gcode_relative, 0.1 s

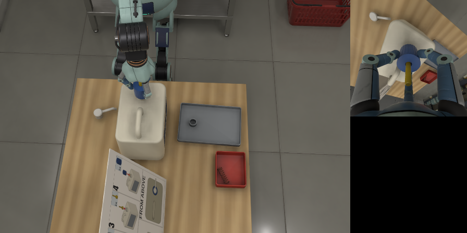R 553 122 219, 0 0 -100, -8 100 0, 43, tips 0 -30 146, 26 14 146, -25 15 146. Camera 1185 313 1310, -44 -6 -89, -12 99 -1

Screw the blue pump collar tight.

G91 G1 X0.0 Y0.0 Z0.0 A0.0 B0.0 C-10.9 S28.1
